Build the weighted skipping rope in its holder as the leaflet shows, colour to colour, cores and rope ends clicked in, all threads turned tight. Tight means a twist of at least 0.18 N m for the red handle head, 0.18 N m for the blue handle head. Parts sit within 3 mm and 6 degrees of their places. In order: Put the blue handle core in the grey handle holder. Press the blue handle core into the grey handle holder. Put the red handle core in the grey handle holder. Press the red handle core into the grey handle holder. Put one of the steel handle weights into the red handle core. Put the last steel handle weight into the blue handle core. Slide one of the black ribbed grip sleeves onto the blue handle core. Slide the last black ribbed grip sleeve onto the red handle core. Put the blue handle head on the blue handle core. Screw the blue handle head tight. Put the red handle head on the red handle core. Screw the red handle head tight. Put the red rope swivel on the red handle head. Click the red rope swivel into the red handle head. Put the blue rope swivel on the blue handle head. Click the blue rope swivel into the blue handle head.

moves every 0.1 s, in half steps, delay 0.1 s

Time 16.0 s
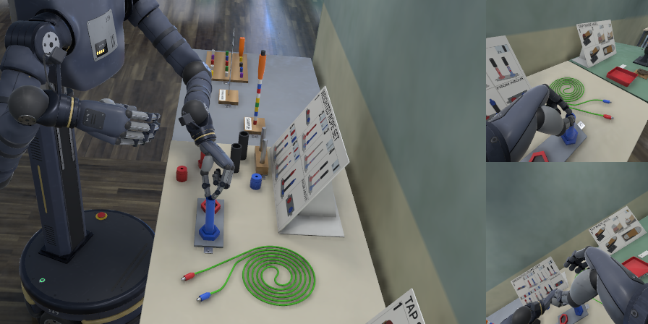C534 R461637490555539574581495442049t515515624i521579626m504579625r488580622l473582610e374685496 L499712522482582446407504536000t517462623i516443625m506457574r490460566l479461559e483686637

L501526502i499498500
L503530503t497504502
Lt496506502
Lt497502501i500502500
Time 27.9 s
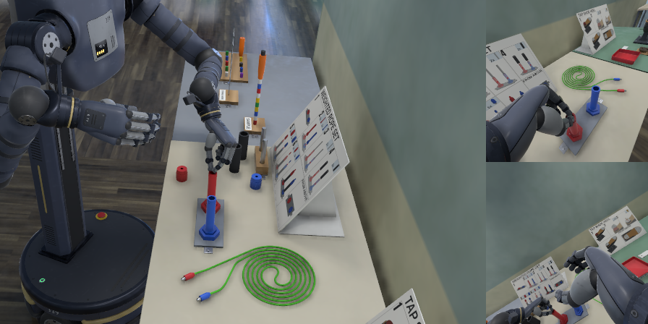C534 R461637490555539574581495442049t515515624i521579626m504579625r488580622l473582610e374685496 L500712549479589460412500547000t516460623i517447624m506457572r490460564l479461558e491685660

L501516502t499504502i499495501m500500502r500500502
L502520501t498505501i499496500
L502524501t497507502i499496501
L502528501t496508502i499496501
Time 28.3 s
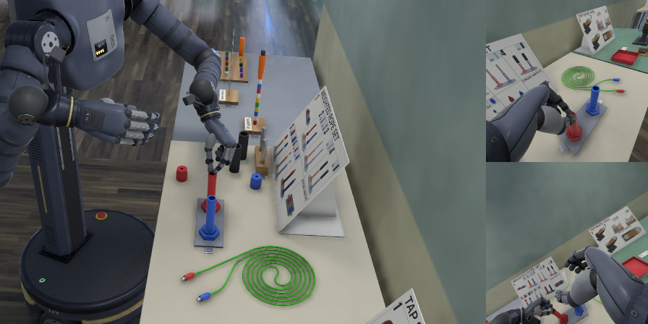C534 R461637491555539574581495442049t515515624i521579626m504579625r488580622l473582610e374685496 L500713549479589459412501547000t518459623i516445625m506456574r490460566l478461559e490685660

Lt495509502i499495501
Lt495511503i499493502
Lt494511503i499491503
Lt493512503i498491503
L499520502t493518502i498485502
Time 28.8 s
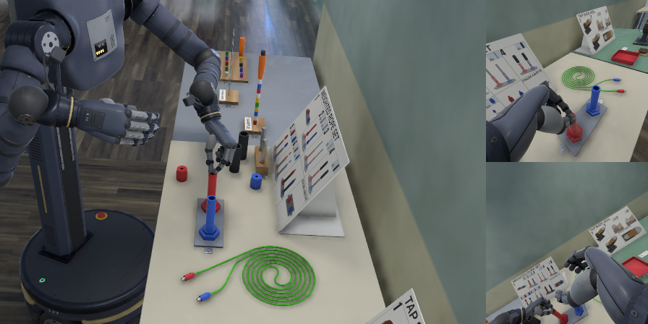C534 R461637491555539574581495442049t515515624i521579626m504579625r488580622l473582610e374685496 L500713549480589458412501547000t518459623i517447624m506456574r490460566l478461559e490686661

L499498502t492524502i497480502
L499474502t492527501i497477502
L499458502t492525501
L500448500t501499500i500502500
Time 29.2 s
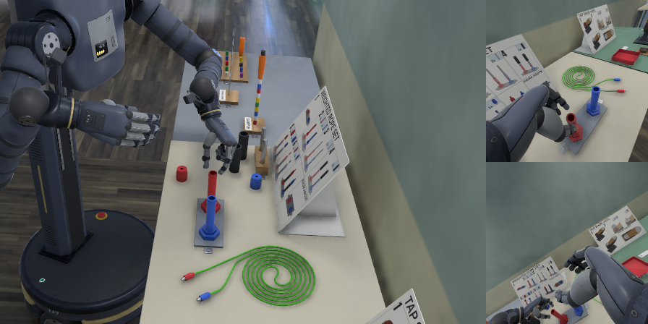C534 R461638490555539574581495442049t515515624i521579626m504579625r488580622l473582610e374685496 L500708549479589460411500546028t510484625i514425626m506456574r490460566l478461559e491684660

L499468502t504489500i501509500
L500488500t505488500
hold
hold
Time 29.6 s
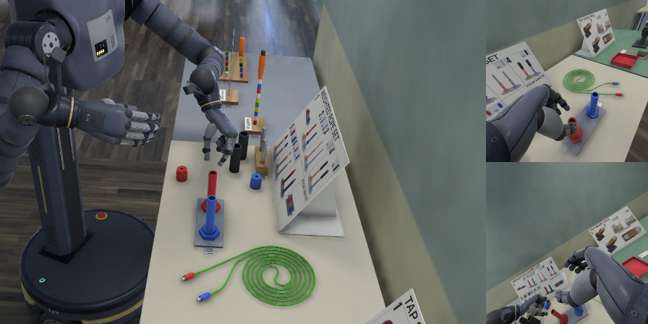C534 R461637490555539574581495442049t515515624i521579626m504579625r488580622l473582610e374685496 L500704549479589460411500546013t515473625i515434626m506457574r490460566l478461559e492682659

hold
Lt500504501i500495501m500500504
Lt500516502i501482502m499496521
Lt500529500i504471500m498475542
Lt500533497i506469497m497447543
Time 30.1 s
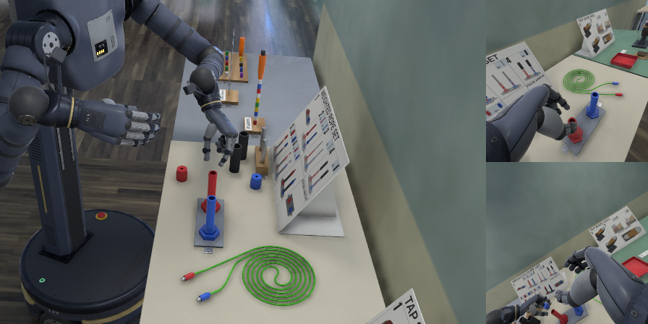C534 R461637490555539574581495442049t515515624i521579626m504579625r488580622l473582610e374685496 L500704549479589460411500546030t515483626i516421628m506455590r490460566l478461559e492682659

Lt500524496i506479496m501444525
Li505490498m502467506
Lm502485500
hold
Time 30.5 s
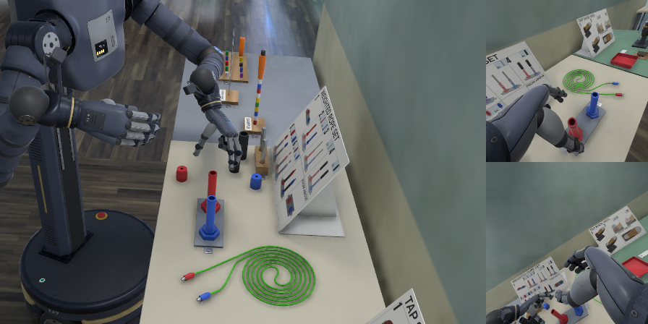C534 R461637490555539574581495442049t515515624i521579626m504579625r488580622l473582610e374685496 L500704549479589460411500546096t515511623i523394624m506397625r490460566l478461559e492682659

hold
hold
L510496523500494500500t500490502i500507501m500504500e507494520
L524492548500488500500t500481502i500515501m500512500e507494543
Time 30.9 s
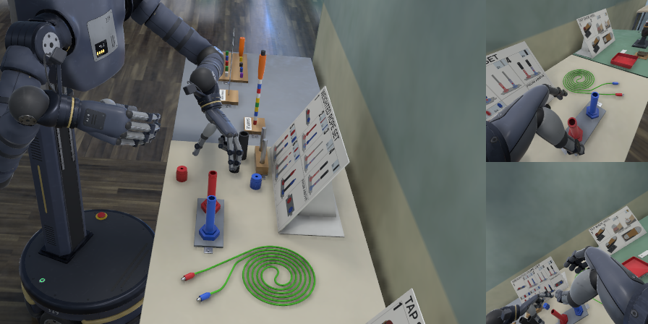C534 R461637490555539574581495442049t515515624i521579626m504579625r488580622l473582610e374685496 L500704550479589460411500546096t515511623i524395624m506394625r490460566l478461559e493682661

L538490574500480500500i500514500m500512500e502498561
L546494591500474500500t500488500i500511500m500512500e499500574
L550496598500468500500t500488500i500512500m500512500e495498579
L552500601500466500500t500487500i500513500m500512500e489496578
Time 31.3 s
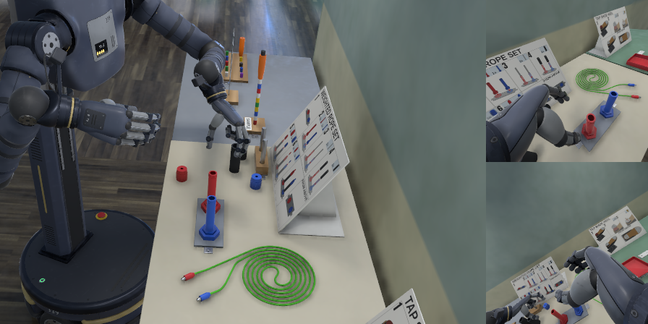C534 R461637490555539574581495442049t515515624i521579626m504579625r488580622l473582610e374685496 L509703566486589457405501531066t515492624i524413625m506409625r490460566l478461559e492681675

L552504601502466501500t500488500i500512500m500512500e486496577
L550510600502466501500t500492500m500512500e484496574
L550512600500466500500t500498500i500505500m500510500e481494571
L552516601500466500500t500498500i500504500m500505500e477492568
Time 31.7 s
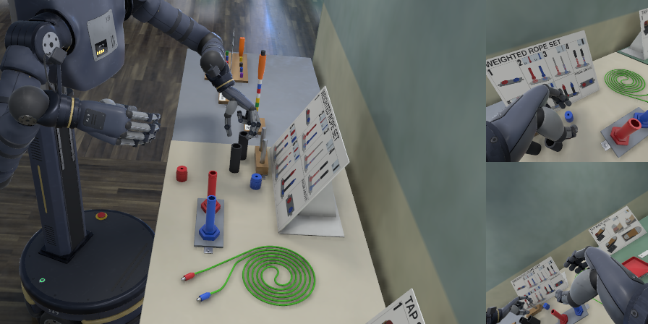C534 R461637490555539574581495442049t515515624i521579626m504579625r488580622l473582610e374685496 L520704588497589455400500506038t515478625i524426625m506425625r490460566l478461559e489681692

L550520598502466501500t501497499m500501499e477490564
L551522596502466501500t501489498i500506499m500504499r500500498l500500498e476488560
L549526594502468501500t500497500i500502500m500502500r500500499l501500500e475488555
L545528589500472500500t500503500i500499500m501500500r499500500e476488551
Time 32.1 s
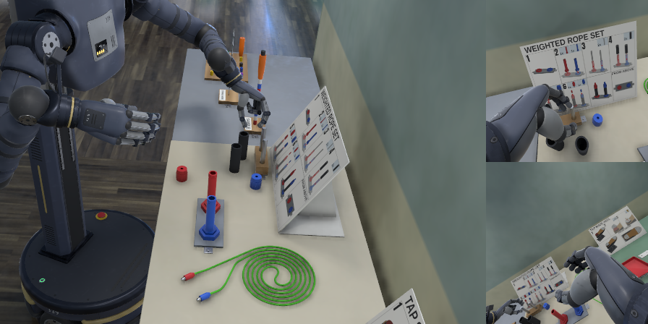C534 R461637490555539574581495442049t515515624i521579626m504579625r488580622l473582610e374685496 L531708609508589456402500481026t516472623i524432625m506430625r490460565l478461558e483678705

L534524567500480500500t499505501r500500501l500500501
L523518544500488500500m500499500
L512510524502492501500
L506504510
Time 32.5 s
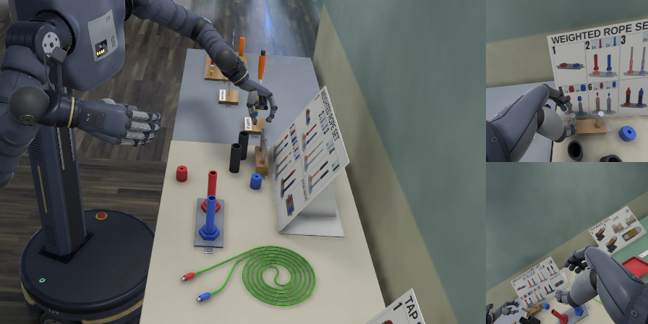C534 R461637490555539574581495442049t515515624i521579626m504579625r488580622l473582610e374685496 L538713622514589457405500468032t515476624i524430625m506429625r490460566l478461559e480677711

hold
hold
L499500502
hold
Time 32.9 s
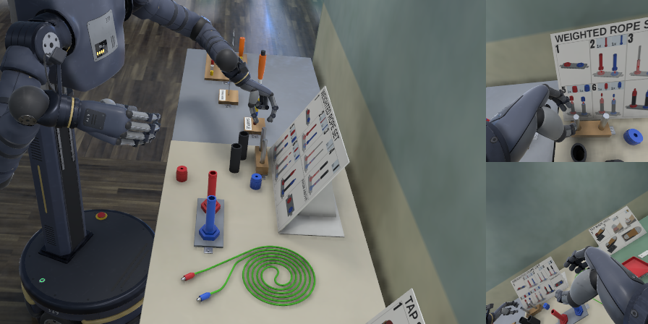C534 R461637490555539574581495442049t515515624i521579626m504579625r488580622l473582610e374685496 L538713622514590458405500467032t515476624i524430625m506429625r490460566l478461559e480677711

L500500500
hold
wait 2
L502514492
L504528486499500498500
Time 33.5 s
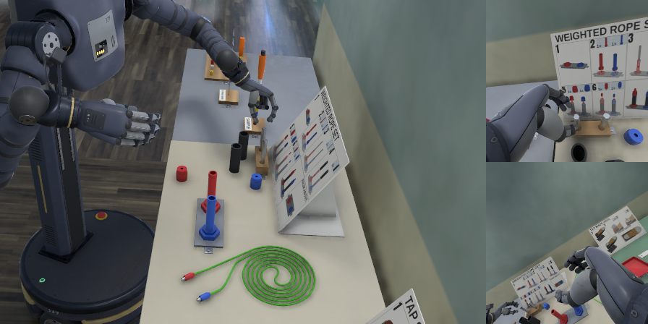C534 R461637490555539574581495442049t515515624i521579626m504579625r488580622l473582610e374685496 L539715621514590458405500468032t515476624i524430625m506429625r490460566l478461559e480677710

L504534485
L506528487t500495500i500503500m500503500
L503518490t500494500i500504500m500504500
L501510496i500504500m500504500
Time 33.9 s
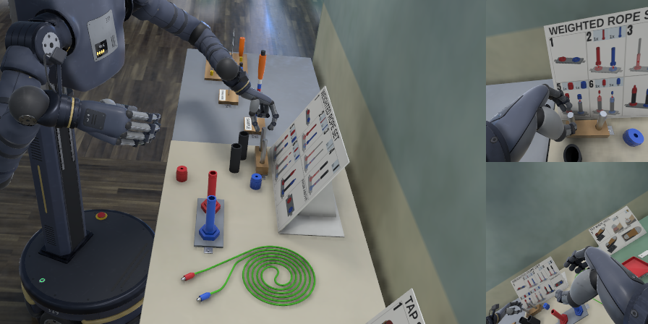C534 R461637490555539574581495442049t515515624i521579626m504579625r488580622l473582610e374685496 L539720619515589458405500468026t515473624i524432625m506432625r490460566l478461559e480681707

Lt500495500i500504500m500504500
Lt500496500i500504500m500504500
Lt500496500i500504500m500504500
Lt500496500i500504500m500504500
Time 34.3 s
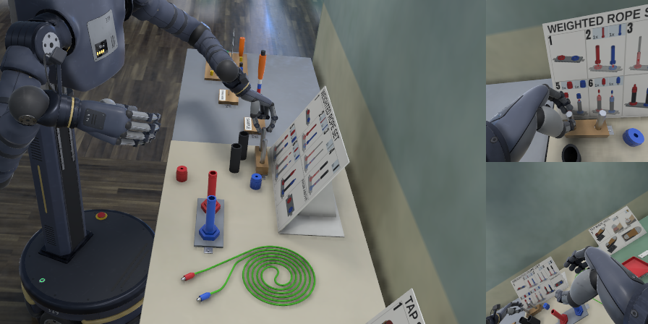C534 R461637490555539574581495442049t515515624i521579626m504579625r488580622l473582610e374685496 L540720619515589458405501468015t515467625i524437625m506437625r490460566l478461559e480681707

Lt500495500i500504500m500504500
Lt500495500i500505500m500504500
Lt500500499i500501500m500504500
Lt500495498i500502499m500501499
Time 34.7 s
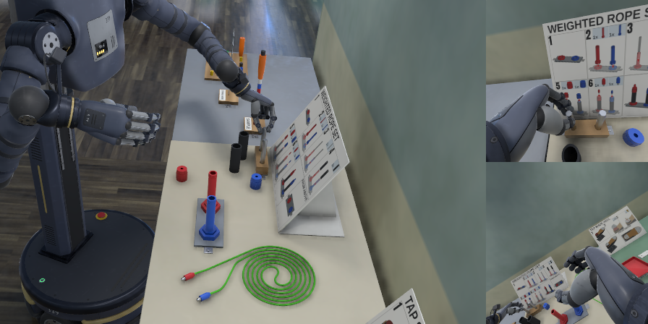C534 R461637490555539574581495442049t515515624i521579626m504579625r488580622l473582610e374685496 L539720619515589458405501468011t515466625i524441626m506441626r490460566l478461559e480681707

Lt501490497i499503499m500502499r500500498l501500498
Lt501486496i499505498m500503498r500500497
L500496500t501488496m500505498l501500497
L498476499i499506498r500500497
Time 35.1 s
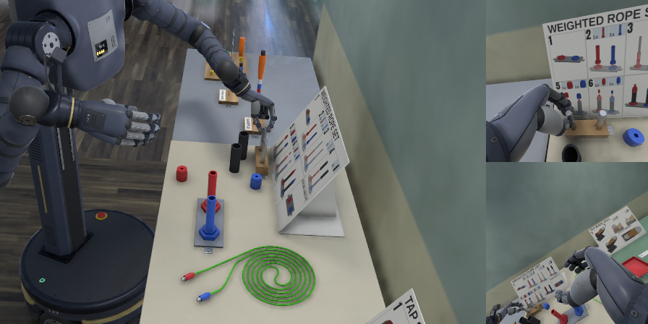C534 R461637490555539574581495442049t515515624i521579626m504579625r488580622l473582610e374685496 L539720619515589458405500468008t515463624i524441625m506440625r490460563l479461557e480681707

L499452498m500506498r500500497l501500497
L498424493500504500500e520470501
L490412483502510501500r500500497l500500498e528466495
L475426456502516499500t502489497l500500498
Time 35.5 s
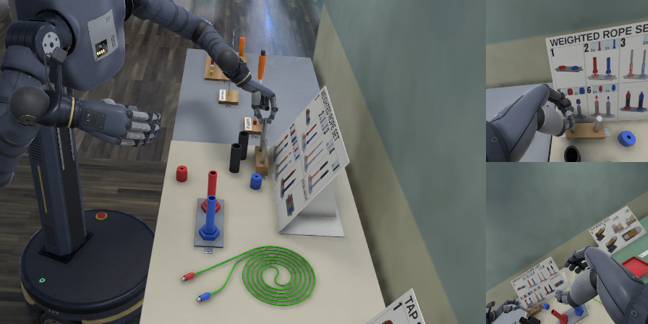C534 R461637490555539574581495442049t515515624i521579626m504579625r488580622l473582610e374685496 L539706617514589458404501470008t515463624i524441625m506440625r491460560l479461554e483676707

L458452426504520499500r499499497
L450466410504522499500
L448468407504522499500l500499499e531506430
L448470409502522499500e529502425
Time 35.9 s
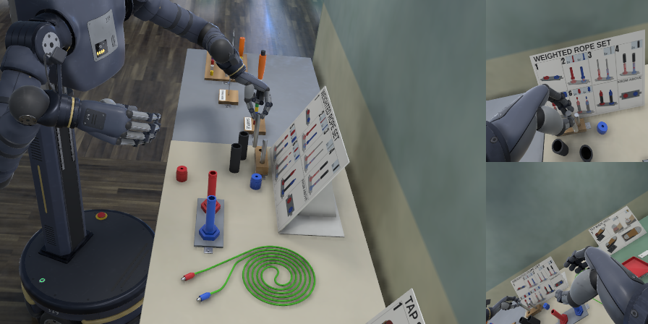C534 R461637490555539574581495442049t515515624i521579626m504579625r488580622l473582610e374685496 L529698600508591459401502485008t515463624i524441625m506440625r490459558l479460552e490677694

L449468412502522499500r500499499l500499499e525500422
L449470412502522501500e524498419
L450470410504524499500
L448470409504524499500m499506497r500499499l500499499
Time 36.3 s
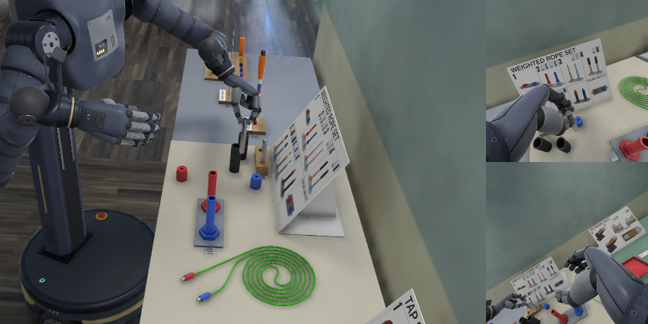C534 R461637490555539574581495442049t515515624i521579626m504579625r488580622l473582610e374685496 L518692581502592460400503502008t515463624i524441625m506440625r490458557l478459552e495677677

L448470409502522499500
L450470410502522499500e509484413
L450470410502522499500e507476413
L451470414502520499500e502476416
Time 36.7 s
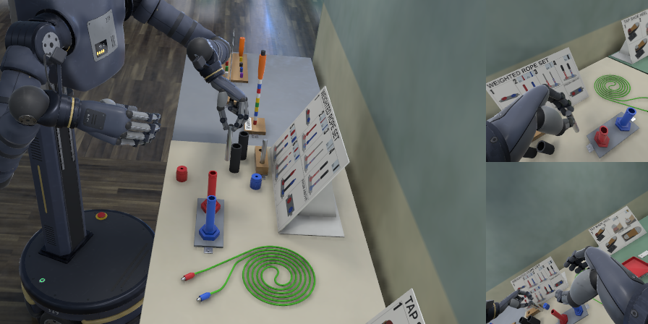C534 R461637490555539574581495442049t515515624i521579626m504579625r488580622l473582610e374685496 L506685559496593463402504520008t515463624i524441625m505441625r490458556l478459551e497674658

L455476422502518499500e496480422
L469492446500512500500e493490448
L483510473500506500500
L492512490
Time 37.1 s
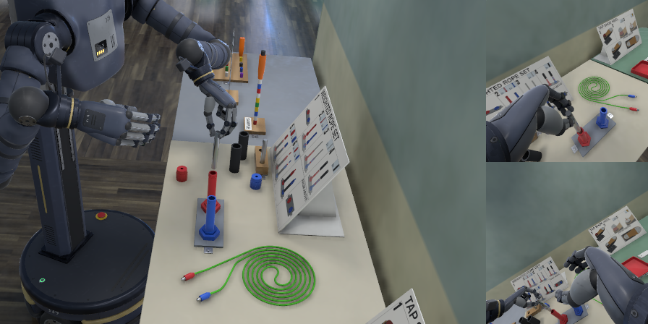C534 R461638490555539574581495442049t515515624i521579626m504579625r488580622l473582610e374685496 L500684549493593465404504528008t515463624i524441625m505441625r490458556l478459551e496671646

L497506497500502500500
hold
hold
hold
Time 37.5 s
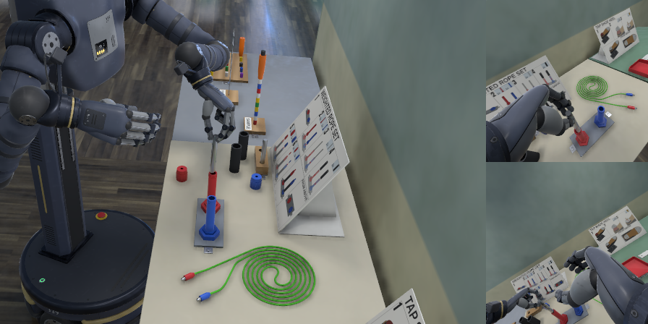C534 R461637490555539574581495442049t515515624i521579626m504579625r488580622l473582610e374685496 L499685548493593465404504529008t515463624i524441625m505441625r490458556l478459551e496672646

hold
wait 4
L501500502
L503500505
hold
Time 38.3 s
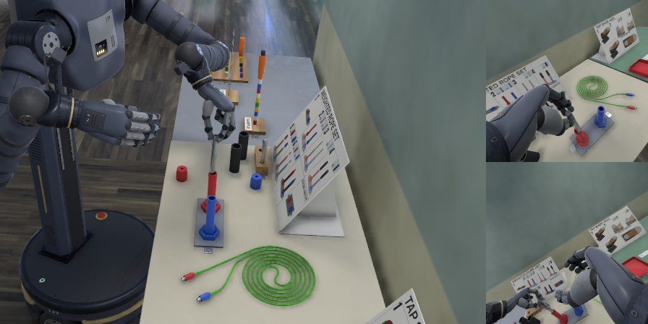C534 R461637490555539574581495442049t515515624i521579626m504579625r488580622l473582610e374685496 L500685549493593465404504528008t515463624i524441625m505441625r490458556l478459551e496672646

L501498502
L501498502
L501504502
L499508502
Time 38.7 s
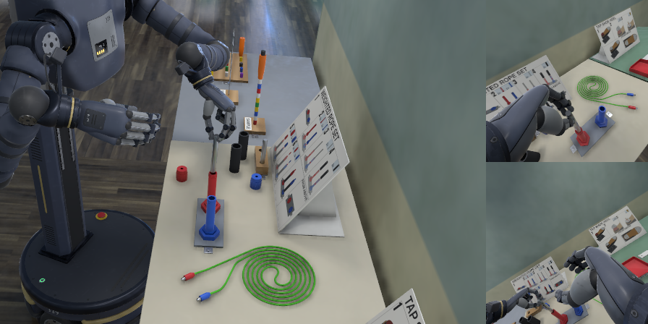C534 R461637490555539574581495442049t515515624i521579626m504579625r488580622l473582610e374685496 L500685549493593465404504528008t515463624i524441625m505441625r490458556l478459551e496672647

L499510502
L500508500
L500506500
Lt500490497m501505498r500499500
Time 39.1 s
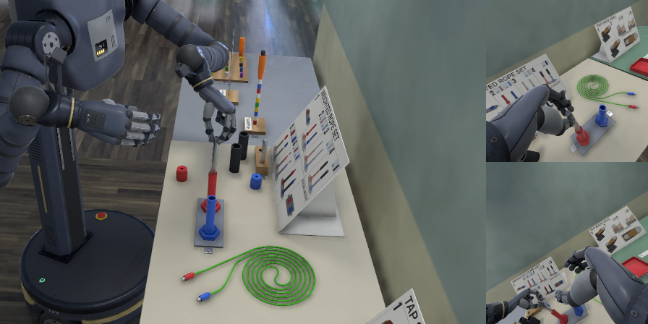C534 R461637490555539574581495442049t515515624i521579626m504579625r488580622l473582610e374685496 L500688549493593465404504528008t515463624i524441625m505441625r490458556l478459551e496673648

hold
hold
L496522499
L494546498
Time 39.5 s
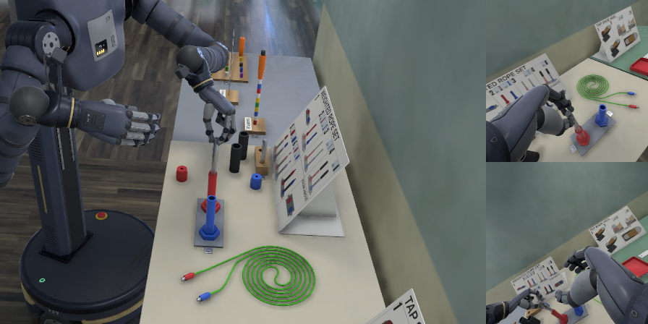C534 R461637490555539574581495442049t515515624i521579626m504579625r488580622l473582610e374685496 L500689549493593465404504529008t515463624i524441625m507440625r490457556l478459551e495674648

L494562500
L496564499e488526515
L498568499e488526515
L499562502e486524513
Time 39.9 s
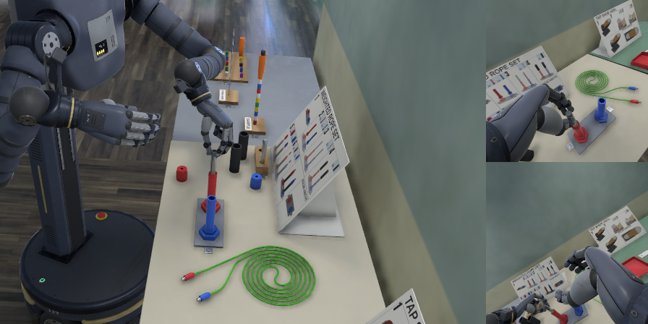C534 R461637490555539574581495442049t515515624i521579626m504579625r488580622l473582610e374685496 L499703549493593465404504529008t514464624i524441625m507440625r490457556l478459551e492680650

L499548502e489520511
L498534501t502492497i499504498m500504498e492514506
L500518500t501497499i500501499m500501499
Lt500501500i500499500m500499500
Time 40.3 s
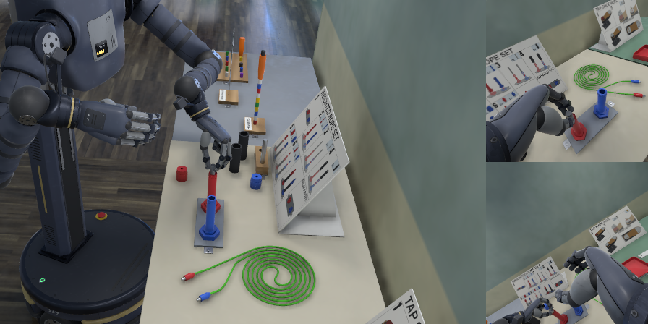C534 R461637490555539574581495442049t515515624i521579626m504579625r488580622l473582610e374685496 L499711549493593465404504528008t515464624i524441625m507440625r490457556l478459551e490683652

Lt500502500i500498500m500498500
Lt500503500i500497500m500497500
Lt500505500i500496500m500496500
Lt500507500i500496500m500496500r500502503l500501504
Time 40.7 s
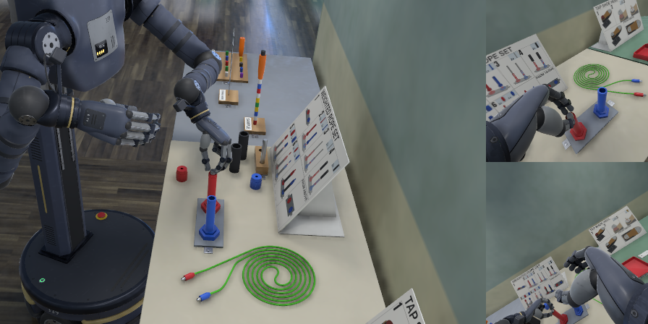C534 R461637490555539574581495442049t515515624i521579626m504579625r488580622l473582610e374685496 L499711549493593465404504528014t515467624i524438625m507437625r490457556l478459551e490683652

Lt500505500r500501503l500501503
Lr500502506l501502505
Lr500500504l500500503
Lr500500504l500500503
